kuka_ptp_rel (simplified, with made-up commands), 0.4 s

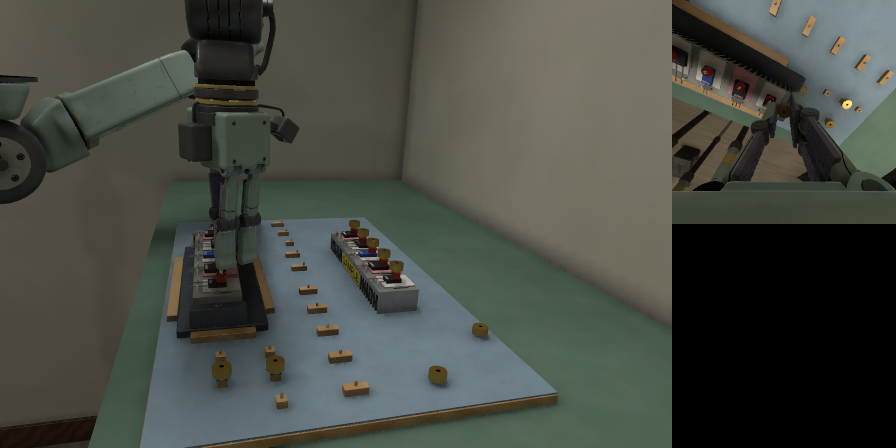R joints -8 112 71 120 62 94 -122, 422 -324 108, 0 0 -100, 9 -100 0, 16. Torso joints 569. Base. Camera 214 -783 292, 58 76 -29, 80 -60 5

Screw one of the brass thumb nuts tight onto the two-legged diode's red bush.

PTP_REL {A1 -3.03, A2 -0.17, A3 -0.33, A4 3.32, A5 0.08, A6 -1.36, A7 -5.26}
GRIP(10.9)
